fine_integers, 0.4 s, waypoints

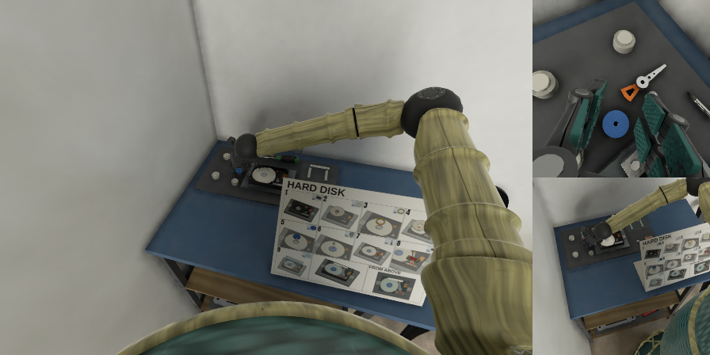R 845 9 49, 55 18 -82, 30 -95 0, 44. Base. Head -8 46. Camera 131 -11 701, 69 -9 -72, -13 -99 0
84486,898,4896,-28723,-4405,-9146,4411,0,0,0,-1341,7995

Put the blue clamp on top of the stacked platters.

84486,909,4871,-28720,-4409,-9152,2109,-9,0,1,-1336,7996
